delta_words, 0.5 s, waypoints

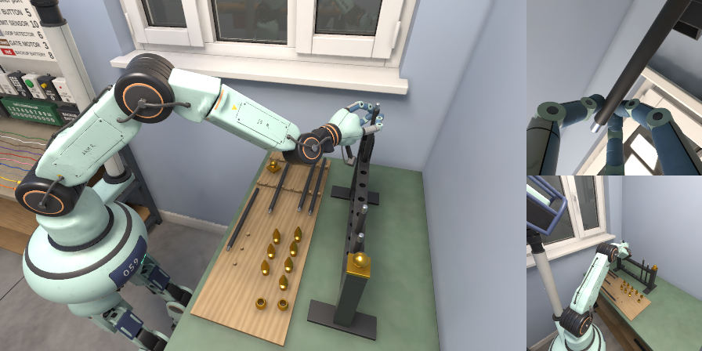R 274 409 687, 81 1 59, -59 0 81, 7, tips 0 -21 146, 5 4 146, -5 4 146. Base. Camera 787, -3 67 74, 100 5 0

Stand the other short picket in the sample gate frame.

R down 91 tipaway 0 open 7t500522489i476486480m524484479 B500500500
